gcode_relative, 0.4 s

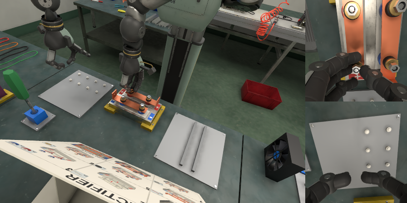R 554 -304 127, 1 0 -100, -100 1 -1, 13, tips 0 -16 129, 23 102 129, 0 14 130, -23 101 130. L 483 -47 87, 2 1 -100, 99 -13 1, 9, tips 0 14 145, 23 -2 144, 0 -13 146, -23 -3 144. Base. Camera 903 200 517, -66 -23 -72, -44 89 12

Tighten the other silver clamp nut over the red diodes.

T1 G91 G1 X0.0 Y0.0 Z0.0 A0.0 B0.0 C0.0 S12.7
T2 G91 G1 X0.5 Y0.4 Z-0.1 A0.0 B-0.5 C-51.4 S0.0
